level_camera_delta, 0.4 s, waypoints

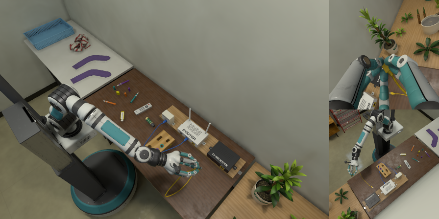R 96 884 328, 91 41 -10, -41 91 2, 14, tips 0 -14 147, 15 -6 147, 14 8 146, -9 12 147, -14 -5 147. Base. Camera 2049, -4 80 60, 100 5 0

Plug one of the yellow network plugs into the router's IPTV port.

R500502501500500500508t500501500i499501499m464502485r536489476l500500500 B500500500
